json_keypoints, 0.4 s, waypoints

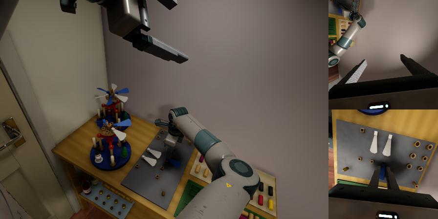R 668 -27 879, -1 0 -100, 97 26 -1, 21. L 519 -39 1504, 87 -20 -44, 46 64 61, 128. Base. Camera 163 -259 1610, 66 40 -63, 60 -79 12
{"right": {"points": [669.5, -26.2, 999.2, 648.6, -31.9, 879.4, 688.4, -21.3, 879.0]}, "left": {"points": [413.6, -15.3, 1556.9, 552.4, 8.5, 1549.2, 484.7, -86.9, 1458.5]}, "base": [0.0, 0.0, 0.000]}

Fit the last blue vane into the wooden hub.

{"right": {"points": [670.2, -28.0, 982.7, 649.6, -34.2, 862.9, 689.3, -23.4, 862.6]}, "left": {"points": [413.3, -15.1, 1557.0, 552.1, 8.7, 1549.2, 484.4, -86.8, 1458.5]}, "base": [0.0, -0.1, 0.000]}
